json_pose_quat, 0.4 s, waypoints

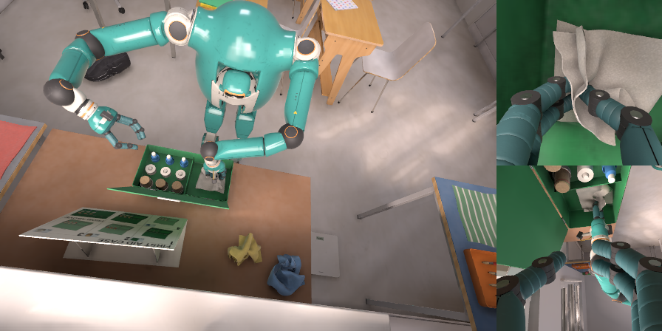R 453 -298 302, 10 75 -65, -99 14 1, 27, tips 0 -23 145, 12 21 147, -12 21 147. L 423 -9 42, 0 18 -98, 13 -97 -18, 0, tips 0 8 147, 12 -5 148, -12 -6 148. Base. Camera 837 -4 1028, -45 12 -89, -11 98 18
{"right": {"position": [0.453, -0.298, 0.302], "rotation": [0.312, -0.595, 0.688, 0.274], "gripper": 0.027, "thumb": [0.000, -0.023, 0.145], "index": [0.012, 0.021, 0.147], "middle": [-0.012, 0.021, 0.147]}, "left": {"position": [0.423, -0.009, 0.042], "rotation": [0.091, -0.994, -0.066, -0.004], "gripper": 0.000, "thumb": [0.000, 0.008, 0.147], "index": [0.012, -0.005, 0.148], "middle": [-0.012, -0.006, 0.148]}, "base": [0.000, 0.000, 0.000]}

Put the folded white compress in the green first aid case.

{"right": {"gripper": 0.026, "thumb": [0.000, -0.022, 0.145]}, "left": {"position": [0.423, -0.007, 0.040], "rotation": [0.093, -0.994, -0.064, -0.005], "thumb": [0.000, -0.002, 0.143], "index": [0.012, 0.003, 0.144], "middle": [-0.012, 0.000, 0.145]}}
